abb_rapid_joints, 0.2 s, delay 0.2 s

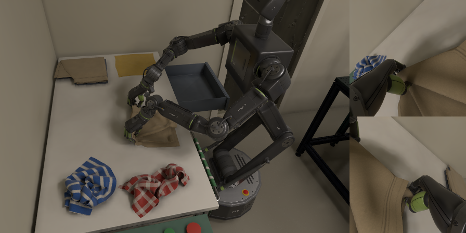R joints 63 26 -78 83 37 -73 67, 578 -104 817, -8 2 -100, 99 -12 -8, 2, tips 14 44 121, 20 62 125, 3 60 125, -12 54 122, -27 55 109. L joints 54 17 -56 72 28 -72 44, 614 104 816, -7 1 -100, -100 0 7, 1, tips 19 -45 121, 24 -61 125, 4 -61 124, -13 -57 122, -28 -58 109. Torso joints 415. Base. Camera 690 1018 1759, -21 -72 -66, -97 22 6
T_ROB_R: MoveAbsJ [63.1,25.5,-77.6,82.6,36.7,-72.6,67.3], vmax, fine, tool0;
T_ROB_R: g_MoveTo 1.9;
T_ROB_R: Set_thumb [14.2,43.9,120.5];
T_ROB_R: Set_index [19.6,61.5,125.4];
T_ROB_R: Set_middle [3.3,60.1,125.3];
T_ROB_R: Set_ring [-12.2,53.7,122.1];
T_ROB_R: Set_little [-27.5,55.3,109.3];
T_ROB_L: MoveAbsJ [53.5,17.5,-56.0,72.0,27.8,-72.4,43.9], vmax, fine, tool0;
T_ROB_L: g_MoveTo 0.8;
T_ROB_L: Set_thumb [19.3,-44.9,120.8];
T_ROB_L: Set_index [24.3,-60.9,125.2];
T_ROB_L: Set_middle [4.2,-60.6,124.3];
T_ROB_L: Set_ring [-13.0,-56.7,121.6];
T_ROB_L: Set_little [-27.8,-57.6,109.2];
Set_torso [414.6];
Set_base [0.0,0.0,0.0];

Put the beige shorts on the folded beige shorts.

T_ROB_R: MoveAbsJ [63.0,25.8,-77.7,83.2,36.4,-73.1,67.5], vmax, fine, tool0;
T_ROB_R: g_MoveTo 0.0;
T_ROB_R: Set_thumb [21.2,76.9,100.5];
T_ROB_R: Set_index [19.9,33.9,113.4];
T_ROB_R: Set_middle [4.5,46.5,119.1];
T_ROB_R: Set_ring [-12.2,52.7,122.1];
T_ROB_R: Set_little [-27.5,54.2,109.3];
T_ROB_L: MoveAbsJ [53.3,17.7,-56.0,72.6,27.8,-72.6,44.1], vmax, fine, tool0;
T_ROB_L: g_MoveTo 0.0;
T_ROB_L: Set_thumb [21.7,-78.7,98.9];
T_ROB_L: Set_index [19.9,-33.8,113.6];
T_ROB_L: Set_middle [4.4,-49.1,119.3];
T_ROB_L: Set_ring [-12.9,-55.6,121.1];
T_ROB_L: Set_little [-27.8,-57.5,109.2];
Set_base [0.1,-0.1,0.0];
